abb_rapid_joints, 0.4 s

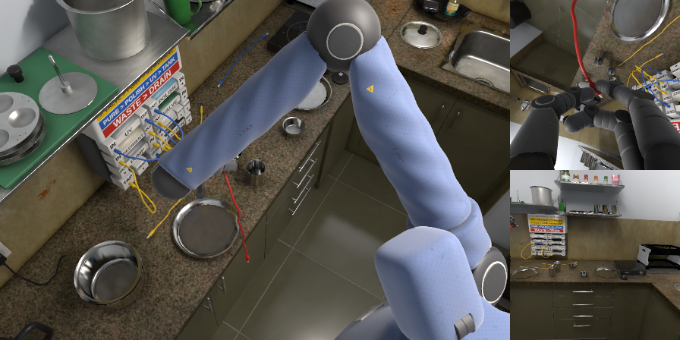R joints 140 -2 -133 110 -75 25 138, 707 -85 484, 22 -56 -80, 78 59 -21, 0, tips 0 -12 169, 15 9 175, -15 -25 119. Torso joints 858. Base. Camera 128 312 1502, 41 -37 -83, -67 -74 0
MoveAbsJ [139.5,-2.3,-133.1,110.4,-75.0,25.4,137.9], vmax, fine, tool0;
g_MoveTo 0.0;
Set_thumb [0.0,-11.5,169.4];
Set_index [15.2,9.3,174.8];
Set_middle [-15.2,-25.2,119.5];
Set_torso [857.7];
Set_base [0.0,0.0,0.0];

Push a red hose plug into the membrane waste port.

MoveAbsJ [135.8,-4.2,-137.5,101.6,-73.7,24.2,132.2], vmax, fine, tool0;
Set_thumb [0.0,3.3,160.1];
Set_index [15.2,-10.5,165.2];
Set_middle [-15.2,-25.6,119.5];
Set_base [-0.2,0.2,0.0];
